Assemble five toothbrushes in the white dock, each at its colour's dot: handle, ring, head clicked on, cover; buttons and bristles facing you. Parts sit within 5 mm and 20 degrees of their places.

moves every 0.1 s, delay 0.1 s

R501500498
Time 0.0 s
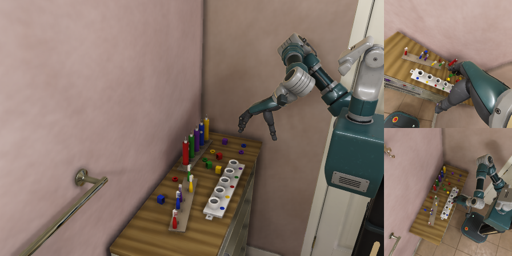C528 R559633491500600499413500550096t515488623i521606624m504606625r487607622l472604602e602579559

hold
Ri501500500r500489501l500498501
R500500499i502500500m501500500r500458494l502476507
Ri502500500m502500500r502437467l506446496
Rm502500500r503449447l507439468
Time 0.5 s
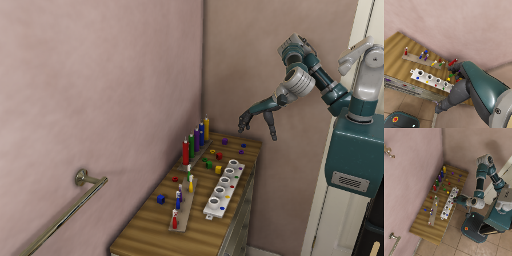C528 R559633491500600499413500550096t515488623i522605624m504606625r487590622l472598605e602579559

Rr502477457l505461455
Rl501488464
Rr500500496l500500486
Rr500500498l501500497
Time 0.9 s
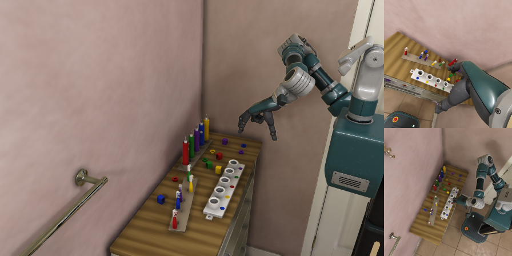C528 R559633492500600499413500550096t515488623i523606624m506606625r490540571l478538564e602579559

R500498498r500500498l501500498
R500494498r500500498e500495500
R501489498r500500498e500489500
R501483498r500500498l500501499e499483500
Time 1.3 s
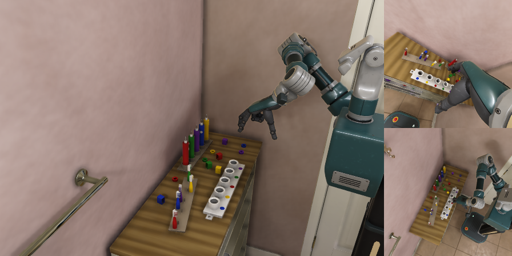C528 R558631491500600499413500550096t515488623i523606624m506606625r490540569l479538561e602579559

R501479499r500500498e500480501
R500474499l500501499e501477500
R500473499r500501499e501477500
R501474498e500477500
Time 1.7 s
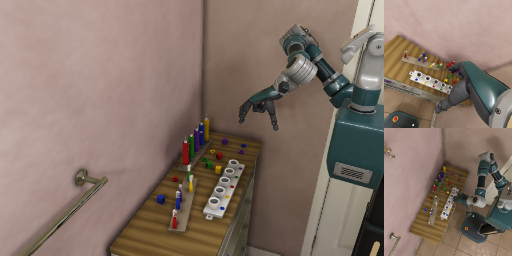C528 R558623492500600499413500550096t515488623i523606624m506606625r490540567l479539560e602571559

R501477498e500478500
R501480498e499479500
R500479498e499479500
R500478498e499478500
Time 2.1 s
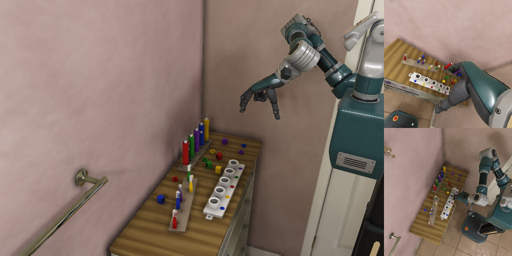C528 R559613492500600499413500550096t515488623i523606624m506606625r490540566l479539560e602561559

R500477498e500477500
R501477498e500477500
R501476498e500478501
R501478499e500479501
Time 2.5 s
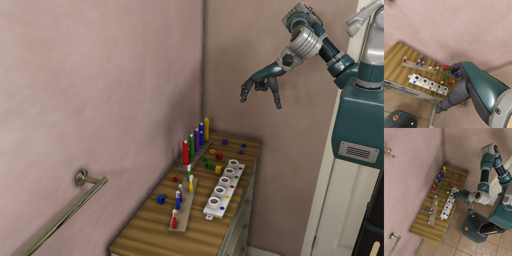C528 R559603491500600499413500550096t515488623i523606624m506606625r490540566l479539560e602552559

R500479499e500479501
R500479498e500479500
R500478498e499479500
R501477498e500478500
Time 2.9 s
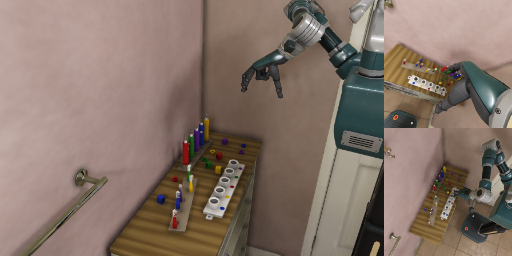C528 R558594492500600499413500550096t515488623i523606624m506606625r490540566l479539560e602543559

R501478498e500478501
R501478498e500479500
R501479498e499480501
R500481498e499480501
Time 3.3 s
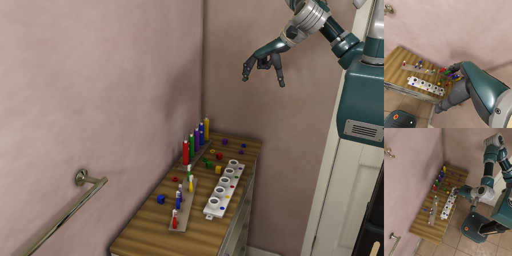C528 R559585492500600499413500550096t515488623i523606624m506606625r490540566l479539560e602534559

R500485498e498481501
R501490498e498487501
Re499494501
hold
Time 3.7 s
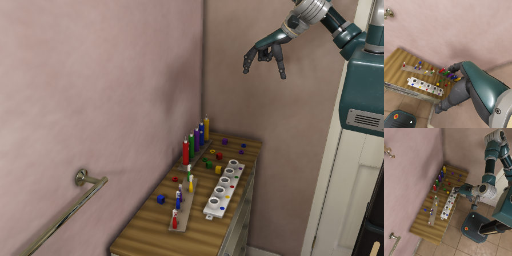C528 R559580491500600499413500550096t515488623i523606624m506606625r490540566l479539560e602526559

R500499499
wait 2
B500500501
B501504508
B502511521
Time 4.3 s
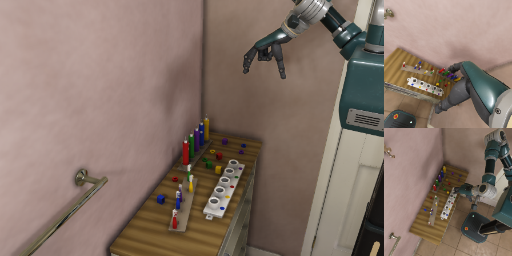C528 R559580492500600499413500550096t515488623i523606624m506606625r490540566l479539560e602526559

B503519538
B504526553
B505532564
B506536572
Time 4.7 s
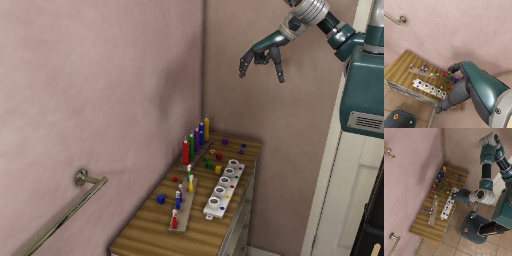C528 R553579479500600499409500542096t515488623i523606624m506606625r490540566l479539560e589526549

B506538576
B505537576
B505536572
B505532566
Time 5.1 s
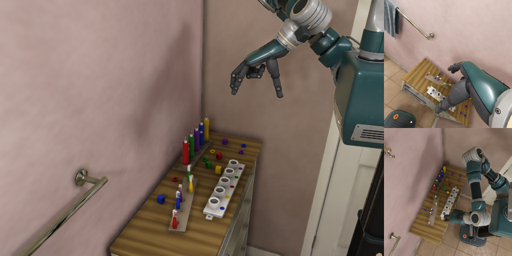C528 R545580446500600499402500522096t515488623i523606624m506606625r490540566l479539560e566526524

B504527556
B503521543
B502514528
hold
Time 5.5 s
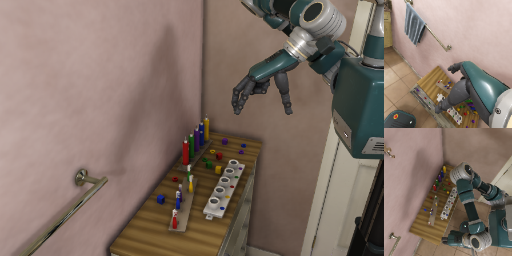C528 R543580422500600500400500507096t515488623i523606624m506606625r490540566l479539560e552526501

hold
hold
hold
hold
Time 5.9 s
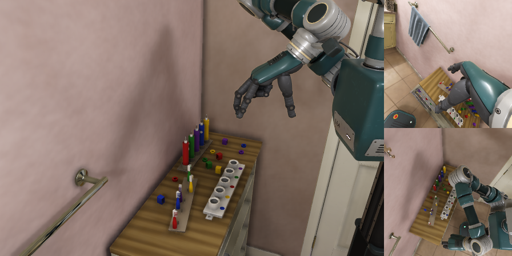C528 R544579418500600499400500504096t515488623i523606624m506606625r490540566l479539560e550526498

hold
hold
hold
hold
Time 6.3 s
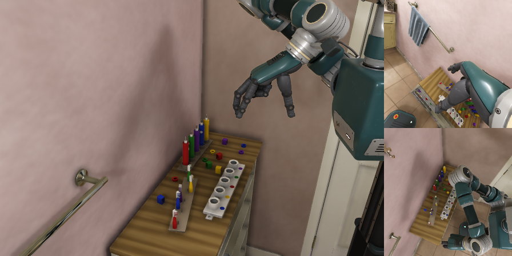C528 R544580418500600499400500503096t515488623i523606624m506606625r490540566l479539560e550526498

hold
R502501499499500499500
R503503498497501497500
R504505498495503494500e499504507
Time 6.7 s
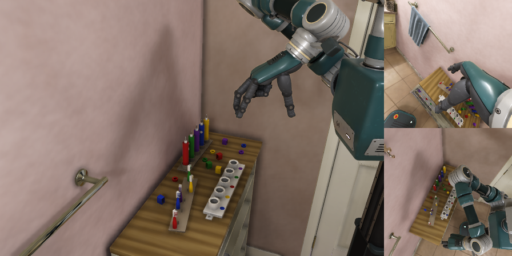C528 R544580418501600499400501503096t515488623i523606624m506606625r490540566l479539560e550526498

R507507497492505491500e499504511
R509508497488507487500e499506515
R512509496485508483500e498510520
R514509496482511479500e498513524
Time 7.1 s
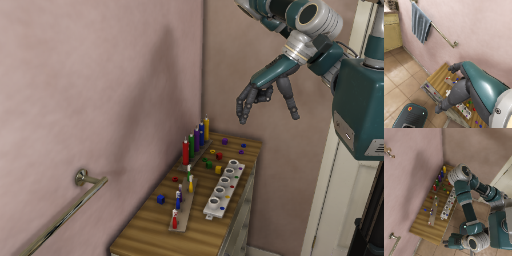C528 R546582417512598487401514509096t515488623i523606624m506606625r490540566l479539560e550528502

R516507494480514476500e499515527
R517504493477518472500e500518530
R517499491475521469500e501521533
R515492491474524465500e503523535
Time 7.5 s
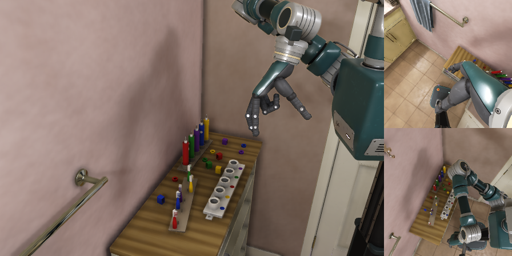C528 R553585414538582457415549518096t515488623i523606624m506606625r490540566l479539560e549534513

R510485491473528461500e506524537
R503478492472531457500e509527539
R494471495471534454500e512529540
R482467500471537450500e515531541
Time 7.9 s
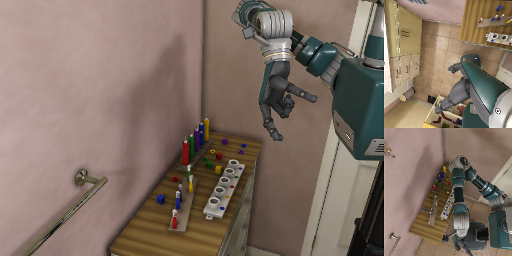C528 R557577409545534417461591516096t515488623i523606624m506606625r490540566l479539560e551543527

R469466508470539447500e519533541
R457468518470541444500e524533540
R445474529470541442500e527533538
R436484542469542440500e531532536
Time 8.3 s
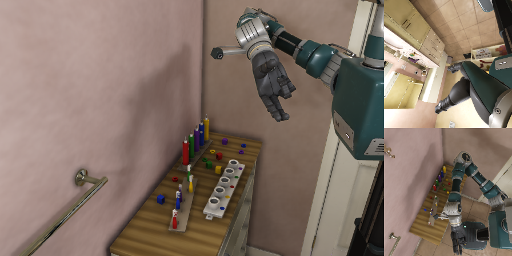C528 R543561412496477403532592477096t515488623i523606624m506606625r490540566l479539560e558555543

R431498555468543439500e535531534
R431513568467543439500
R437529578466543441500
R446544586466544443500
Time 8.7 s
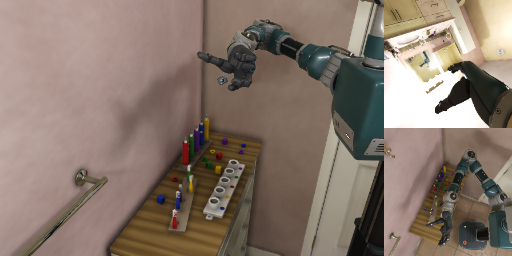C528 R513560435423478441555525420096t515488623i523606624m506606625r490540566l479539560e572566556

R460558592466545445500
R473569597466546447500
R489578600466548449500
R506581597467549453500
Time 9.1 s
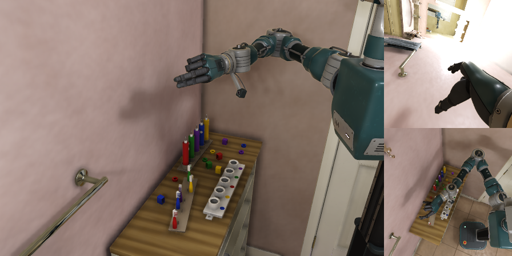C528 R493584475407536495489459409096t515488623i523606624m506606625r490540566l479539560e589575565

R523580591470549458500
R528572585472548465500
R527562582475547472500
R526553578478545478500
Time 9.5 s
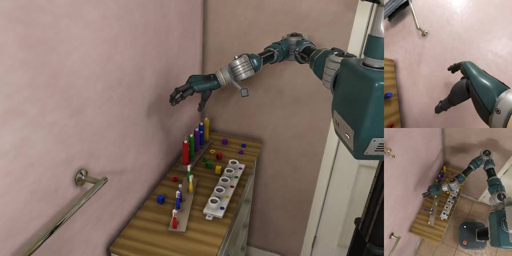C528 R501618514452586517416459465096t515488623i523606624m506606625r490540566l479539560e606579569

R528546571482543482500
R531539561486539486500
R532532552489535489500
R531525543491529491500
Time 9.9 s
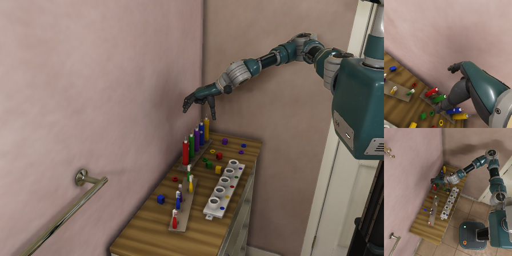C528 R513639544486599509406484530096t515488623i523606624m506606625r490540566l479539560e616579570

R527519534494524493500
R522514525496519495500
R516509516497513496500
R510504508499507498500
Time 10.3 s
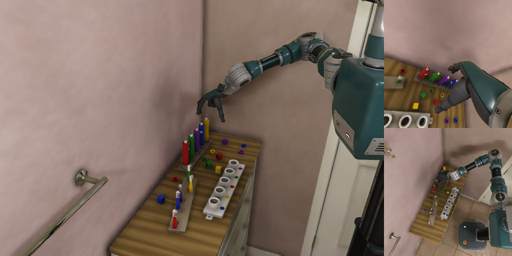C528 R525648559498600501422498562096t515488623i523606624m506606625r490540566l479539560e621578570

R504501502500503499500
hold
hold
hold
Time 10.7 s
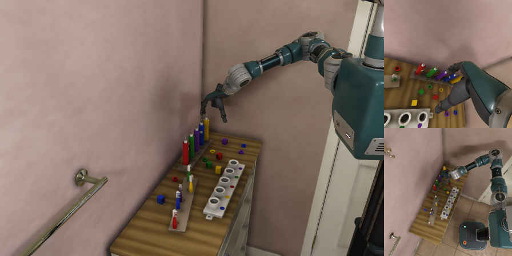C528 R527649561500600500426500567096t515488623i523606624m506606625r490540566l479539560e622578570

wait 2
R502498498
hold
R502498498
hold
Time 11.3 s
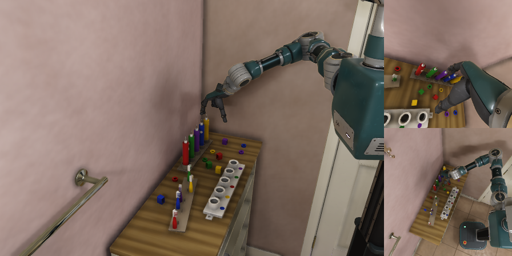C528 R527649561500600500426500567096t515488623i523606624m506606625r490540566l479539560e622578570

hold
Ri500498501
Rt500506501i500491501m500494500
Rt500511501i500486501m500488500
Rt500511501i501488500m500488500
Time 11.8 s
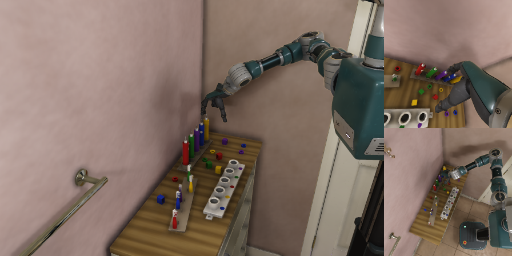C528 R527649561500600500426500567095t515491624i523599626m506603625r490540566l479539560e622578570

Rt500512500i501490500m500488500
Rt500513500i500489500m500488500
Rt500512500i500488500m500488500
Rt500513500i500489500m500488500
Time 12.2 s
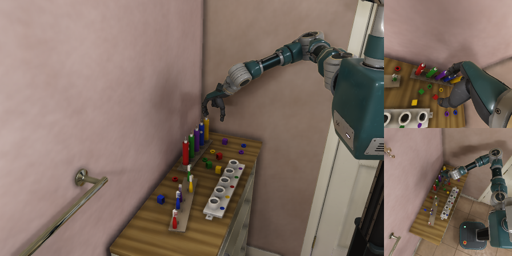C528 R527649561500600500426500567063t515507624i524584626m506587625r490540566l479539560e622578570

Rt500510500i500495500m500490500
Rt500503500i500496500m500495500
Rt500502500m500497500
Rt500503499i500497499m500498499
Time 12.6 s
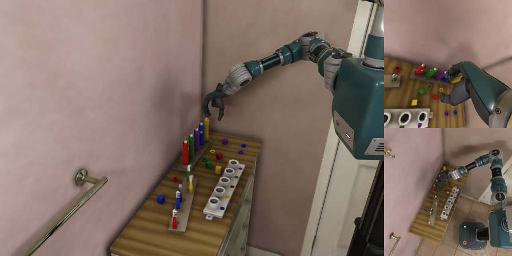C528 R527649561500600500426500567044t515517624i524576626m506576625r490540566l479539560e622578570

Rt501518497i499491498m500491498r500500497l500500498
Rt500502500i500499500m500499500r500500499l500500499
Rt501511498i499495499m500495499r500500498l500500498
R500497499500498500500t499492501i500505501m500504501r500500501l500500501
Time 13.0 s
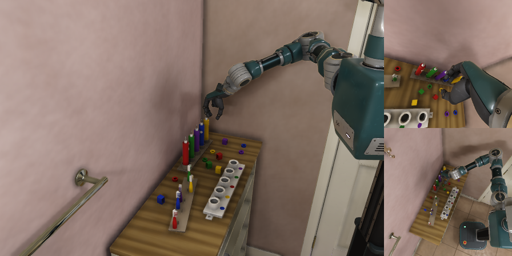C528 R527649561500600500426500567030t515526623i523571625m506571625r490540565l478539559e622578570

R499493500500496500500
R491496503500492501500
R481505508500487501500
R470518513500483500500
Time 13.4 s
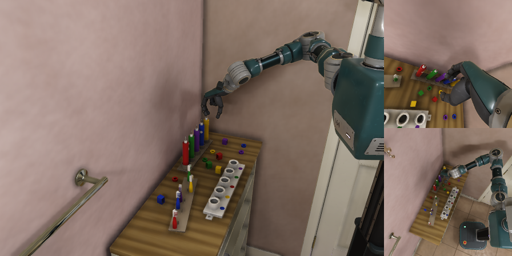C528 R525648562500600500421500561039t515520624i523574625m506574625r490540566l478539559e623578570

R462528517500482500500l501500500
R461533517500482500500
R464534516501483501500
R474528511501487501500
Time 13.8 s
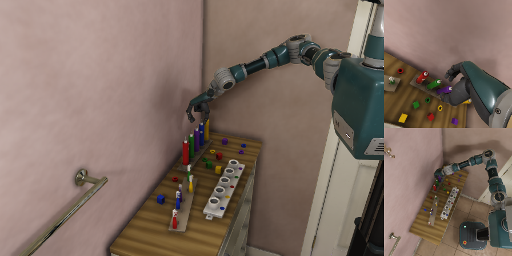C528 R509659569501600499408501539040t515519624i523574625m506574625r490540566l479539559e611581570

R487521506501492501500
R496511501
R500504499500499501500
hold
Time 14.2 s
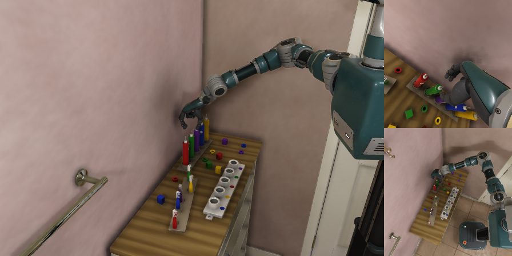C528 R504667571500600500404500530040t515519624i523574625m506574625r490540566l479539559e603584569

R501500499
hold
R501502498t501501500i500499500m500499500e496498500
R501505498t501512498i500494499m500494498r500500499l500500499
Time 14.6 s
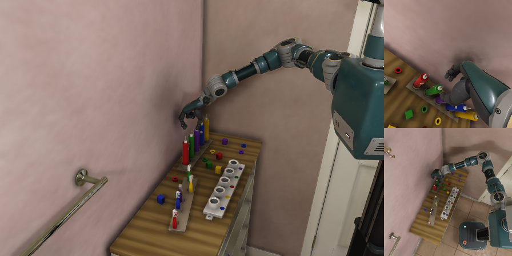C528 R504668571500600500404500530040t515519624i523574625m506574625r490540566l479539559e603584569

R501511498t500502500i500498500m500498500r500500501l500499500
R502519498t501510498i500495499m500495499r500500499l500500499
R502524498t500496501i500501500m500502501r500500501l500500501
R502525499
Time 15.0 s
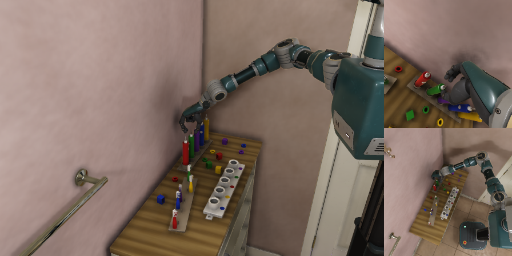C528 R504673571500600500404500529027t516527623i523570625m506569624r490540565l479539559e601585568

R501521498
R501514499
R501508498
hold
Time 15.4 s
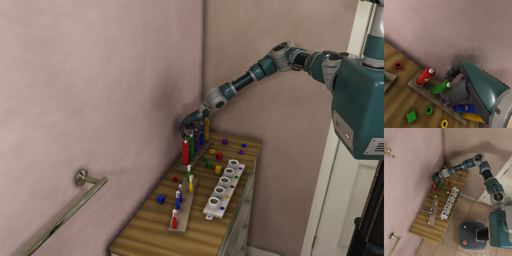C528 R503681571500600500404500530034t515522624i523571625m506572625r490540566l478539560e597588567

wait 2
Rt500503500i500498500m500497500
Rt500504500i500497500m500496500
Rt500504500m500496500
Rt500504500i500497500m500496500
